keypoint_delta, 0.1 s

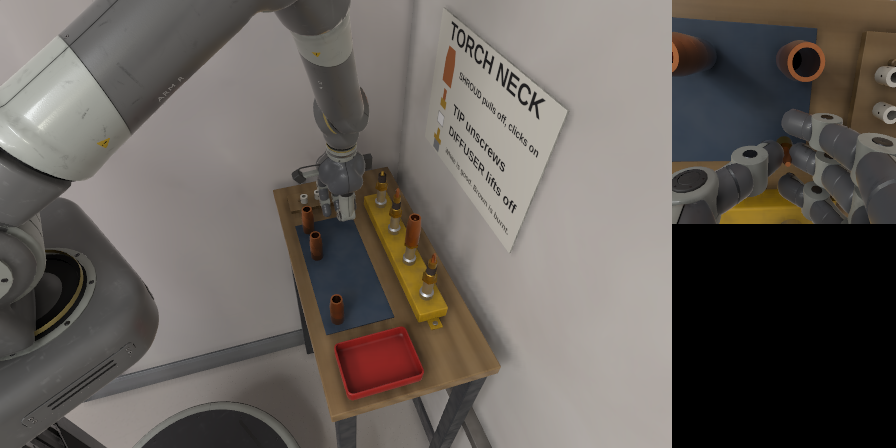R -12 693 700, -3 99 10, -27 -10 96, 3, tips 0 -12 175, 30 7 176, 0 14 179, -30 6 176. Base. Camera 1611, -2 73 69, 100 3 0

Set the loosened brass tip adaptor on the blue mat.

R501517499499500505501500497t500505498i500500500m500491497r500500500 B500500500
